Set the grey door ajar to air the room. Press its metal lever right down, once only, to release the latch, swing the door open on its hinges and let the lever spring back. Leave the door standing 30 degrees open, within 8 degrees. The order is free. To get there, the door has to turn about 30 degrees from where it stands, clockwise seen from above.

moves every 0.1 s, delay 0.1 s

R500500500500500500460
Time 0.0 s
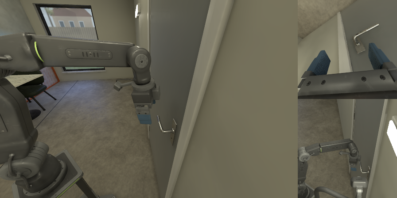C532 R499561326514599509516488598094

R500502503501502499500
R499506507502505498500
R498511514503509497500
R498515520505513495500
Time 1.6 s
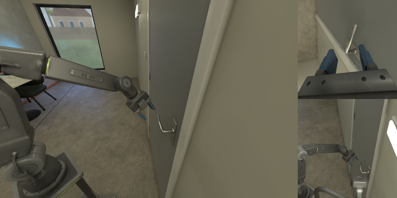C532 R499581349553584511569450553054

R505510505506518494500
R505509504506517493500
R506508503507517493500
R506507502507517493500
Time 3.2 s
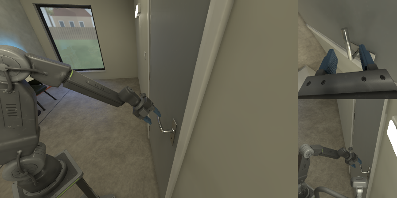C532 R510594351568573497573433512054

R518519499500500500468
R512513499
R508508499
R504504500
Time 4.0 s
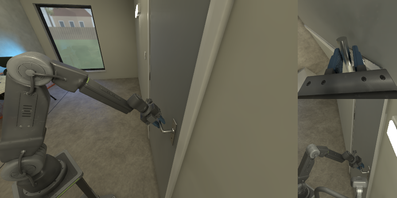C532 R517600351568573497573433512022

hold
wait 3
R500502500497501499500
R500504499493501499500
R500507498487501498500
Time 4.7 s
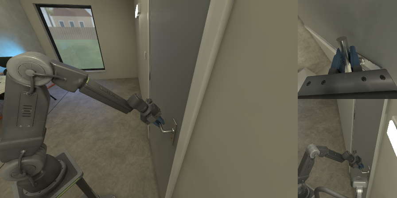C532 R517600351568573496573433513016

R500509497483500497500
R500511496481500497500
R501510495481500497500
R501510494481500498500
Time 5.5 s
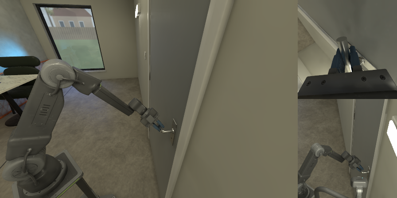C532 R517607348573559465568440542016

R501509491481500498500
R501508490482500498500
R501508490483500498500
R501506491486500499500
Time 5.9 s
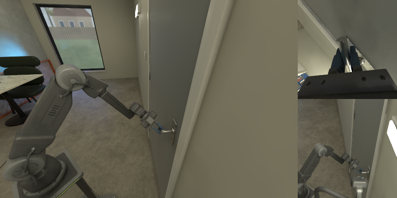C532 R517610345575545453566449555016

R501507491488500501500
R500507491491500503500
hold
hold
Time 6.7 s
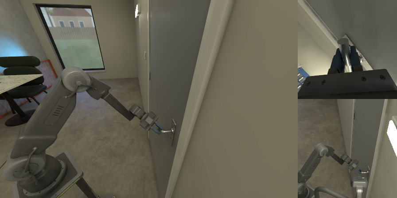C532 R516610344577537448564451559017

R461507491495506504500
R455506492497507504500
R451505496502508504500
R451503500508507504504
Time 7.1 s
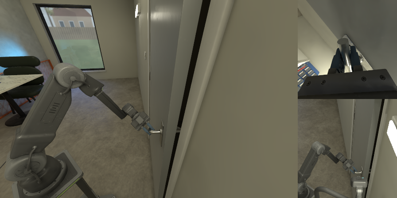C532 R502610344571538441570451553017

R455500504512505504500
R460497507515504503500
R464496508516504502500
R467496508516503501500
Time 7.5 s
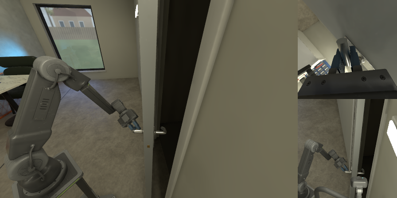C532 R481608347563551442576444533016

R468495509516504500500
R468494509516504499500
R468494510516504499500
R468494510516504499500
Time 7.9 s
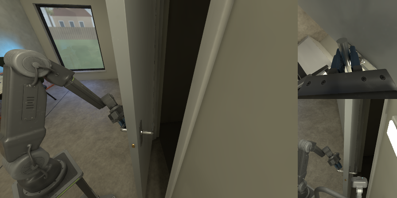C532 R469606351561562450576437515016

R466493511516505498500
R464493512515505497500
R463494513514505497500
R464495513512505498500
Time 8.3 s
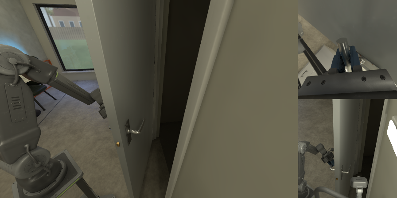C532 R455602356559570460574433493016

R468497512508504499500
R474498510504503499500
R483499507502502499500
R490499504
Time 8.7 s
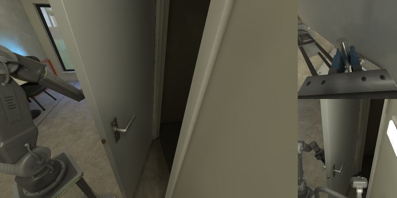C532 R441601361558573464571433478016

R495499501
hold
R499499500
hold
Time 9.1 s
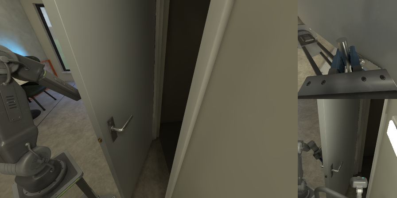C532 R439601362558573464570433478016

hold
R500499500500500500515
hold
hold
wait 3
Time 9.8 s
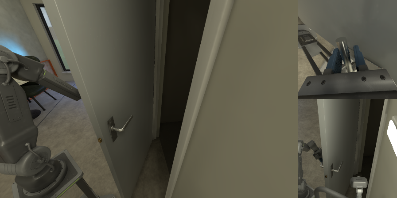C532 R439600362558573464570433478031

R498499501500500500523
R496495502
R491489505
R485482509
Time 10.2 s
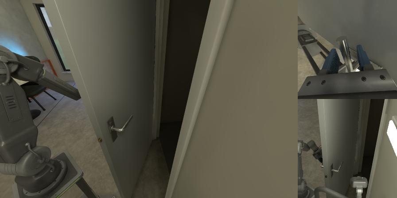C532 R438599362558573464570433478049

R480475513
R477470515
R475468516
R475469516
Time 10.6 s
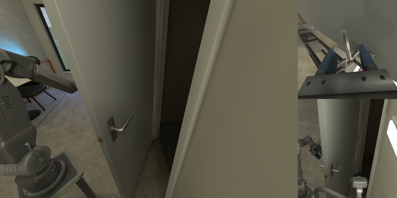C532 R430590367558573464570433478054

R479474513
R486482509
R492490505
R497496502
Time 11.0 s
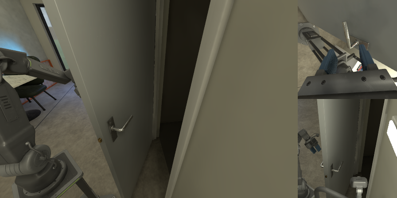C532 R422579372558573464570433478054

hold
hold
hold
hold
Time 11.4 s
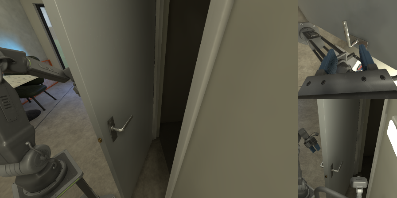C532 R421578373558573464570433478054

hold
hold
hold
hold
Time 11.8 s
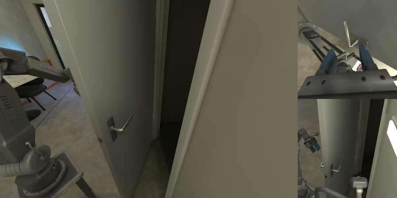C532 R421578373558573464570433478054

hold
hold
hold
hold
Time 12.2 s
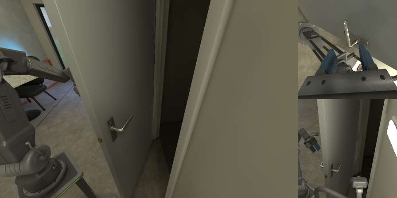C532 R421578373558573464570433478054

done
